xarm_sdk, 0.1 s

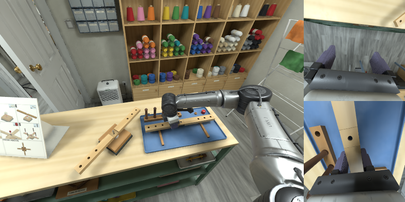R 416 -456 910, -13 -19 -97, -82 58 0, 35. L 596 271 1106, 21 -19 -96, -64 -77 1, 94. Base. Camera 216 -61 1470, 50 -54 -67, -73 -68 0
right.set_servo_cartesian([416.5, -456.0, 910.0, -179.9, -13.5, -125.2])
right.set_gripper_position(320)
left.set_servo_cartesian([595.5, 270.8, 1105.6, 179.4, -16.4, -39.8])
left.set_gripper_position(850)
base.move(0.0, 0.0, 0.0)

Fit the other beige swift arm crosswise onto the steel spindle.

right.set_servo_cartesian([421.3, -448.3, 953.6, -180.0, -14.0, -114.7])
right.set_gripper_position(4)
left.set_servo_cartesian([595.8, 270.4, 1105.7, 179.4, -16.4, -39.8])
